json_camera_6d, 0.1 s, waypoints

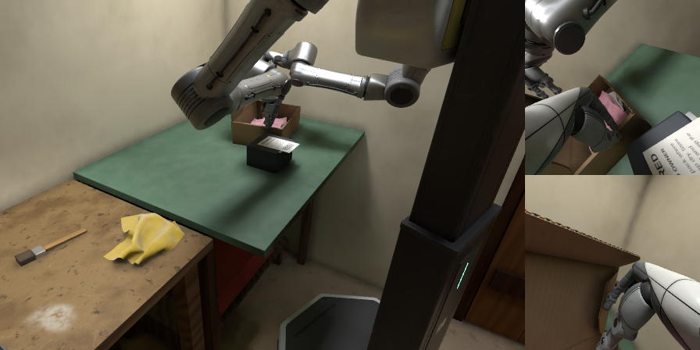R -11 -380 1361, -52 56 64, -32 -83 46, 41, tips 9 -10 133, 23 46 131, 6 47 80, -11 44 71. L 21 -173 1218, -15 81 56, -46 44 -77, 0, tips 17 -41 134, 18 -59 135, 7 -48 68, -11 -46 60. Base. Camera 1350, 3 -87 -50
{"right": {"position": [-0.011, -0.380, 1.361], "rotation": [-0.791, -0.036, -0.611, -0.318, -0.828, 0.461], "gripper": 0.041, "thumb": [0.009, -0.010, 0.133], "index": [0.023, 0.046, 0.131], "middle": [0.006, 0.047, 0.080], "ring": [-0.011, 0.044, 0.071]}, "left": {"position": [0.021, -0.173, 1.218], "rotation": [0.873, 0.376, -0.311, -0.464, 0.442, -0.768], "gripper": 0.000, "thumb": [0.017, -0.041, 0.134], "index": [0.018, -0.059, 0.135], "middle": [0.007, -0.048, 0.068], "ring": [-0.011, -0.046, 0.060]}, "base": [0.000, 0.000, 0.000]}

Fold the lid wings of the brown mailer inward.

{"right": {"position": [-0.015, -0.379, 1.363], "rotation": [-0.791, -0.037, -0.610, -0.318, -0.828, 0.462], "gripper": 0.041, "thumb": [0.009, -0.009, 0.133], "index": [0.023, 0.046, 0.132], "middle": [0.006, 0.047, 0.080], "ring": [-0.011, 0.044, 0.071]}, "left": {"position": [0.021, -0.165, 1.221], "rotation": [0.872, 0.374, -0.316, -0.466, 0.435, -0.770], "gripper": 0.000, "thumb": [0.022, -0.076, 0.116], "index": [0.024, -0.027, 0.117], "middle": [0.007, -0.048, 0.068], "ring": [-0.011, -0.046, 0.061]}, "base": [0.000, 0.000, 0.000]}
